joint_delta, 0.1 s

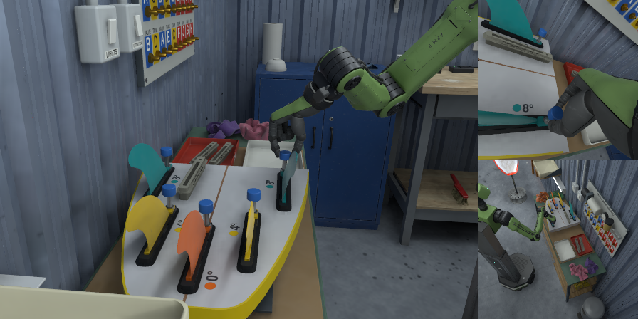R joints 9 36 109 -110 76, 443 -432 157, 0 0 -100, 19 -98 0, 10, tips 15 28 124, 15 64 125, 7 44 63, -10 42 56. Torso joints 778. Base. Camera 1127 137 485, -64 -67 -36, -73 69 1

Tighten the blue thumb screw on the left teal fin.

R501500500500499490t500500500i500499499m500500501r500500502 B500500500
